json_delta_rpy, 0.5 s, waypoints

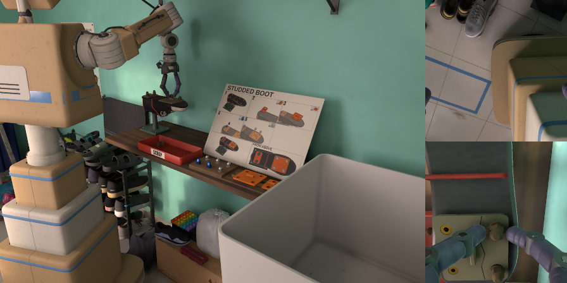R 485 -298 941, 0 0 -100, 87 -49 0, 19, tips 0 -18 146, 0 18 146. L 272 218 727, 0 0 -100, 0 -100 0, 126, tips 0 75 146, 0 -74 147. Base. Camera -911 -860 1269, 91 24 -35, 25 -97 0

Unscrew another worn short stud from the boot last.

{"right": {"position": {"x": 0.2, "y": 0.2, "z": -0.2}, "rotation": {"roll": 0.0, "pitch": 0.1, "yaw": 0.2}, "grip": 0.00, "thumb": {"thumb_x": 0.0, "thumb_y": 8.5, "thumb_z": 0.0}, "index": {"index_x": 0.0, "index_y": -8.1, "index_z": 0.8}}, "left": {"position": {"x": 0.0, "y": 0.1, "z": 0.0}}}
